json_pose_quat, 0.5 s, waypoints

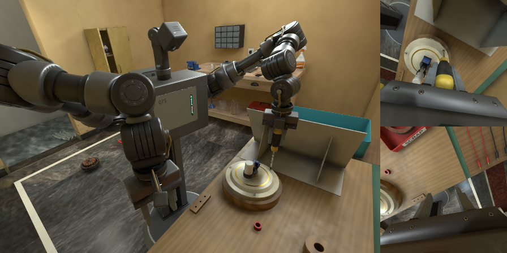R 489 -272 247, 1 0 -100, 0 -100 0, 56. L 470 227 224, 0 0 -100, 88 48 0, 29. Base. Camera 783 -356 634, -74 47 -48, 57 82 -7
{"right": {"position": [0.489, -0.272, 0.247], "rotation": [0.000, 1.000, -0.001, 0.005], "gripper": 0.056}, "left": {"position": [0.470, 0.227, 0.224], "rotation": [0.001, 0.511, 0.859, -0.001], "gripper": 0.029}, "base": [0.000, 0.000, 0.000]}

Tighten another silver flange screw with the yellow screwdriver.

{"right": {"position": [0.490, -0.271, 0.247]}, "left": {"position": [0.465, 0.227, 0.221], "rotation": [0.000, 0.907, 0.422, -0.002], "gripper": 0.000}}
